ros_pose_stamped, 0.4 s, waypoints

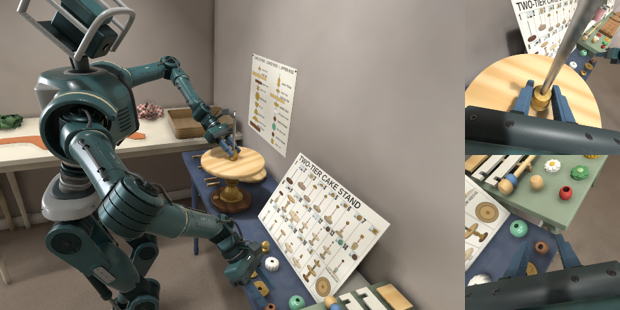R 466 -476 78, 51 -48 -71, -68 -73 1, 45. L 504 30 237, 50 -67 -54, -79 -61 1, 30. Base. Camera 230 -950 735, 24 86 -45, 97 -24 4
right_pose: {position: {x: 0.4663, y: -0.4762, z: 0.0781}, orientation: {x: 0.861, y: -0.338, z: 0.353, w: 0.141}}
right_gripper: {position: 0.0451}
left_pose: {position: {x: 0.5035, y: 0.0300, z: 0.2366}, orientation: {x: 0.790, y: -0.386, z: 0.425, w: 0.217}}
left_gripper: {position: 0.0303}
base: {forward: 0.0000, left: 0.0000, turn_left: 0.000}

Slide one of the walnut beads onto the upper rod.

right_pose: {position: {x: 0.4706, y: -0.4761, z: 0.0692}, orientation: {x: 0.859, y: -0.345, z: 0.352, w: 0.141}}
left_pose: {position: {x: 0.5045, y: 0.0296, z: 0.2375}, orientation: {x: 0.787, y: -0.386, z: 0.428, w: 0.220}}
left_gripper: {position: 0.0453}
